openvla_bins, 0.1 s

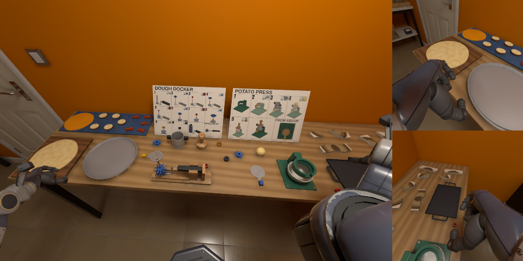R 575 110 507, 12 23 97, 97 16 -16, 29, tips 16 16 107, 16 78 108, 6 43 74, -10 41 66, -21 39 59. L -560 183 624, 31 17 94, 86 36 -35, 30, tips 16 -16 107, 16 -77 108, 6 -43 74, -10 -40 66, -21 -39 59. Base. Head -12 46. Camera 694, 0 -70 -72

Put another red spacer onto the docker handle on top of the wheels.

138 140 139 129 136 136 79 128 128 128 128 128 128 128 128 128 128 128 128 128 128 128 128 128 128 128 128 128 80 128 128 128 128 128 128 128 128 128 128 128 128 128 128 128 128 128 128 128 128
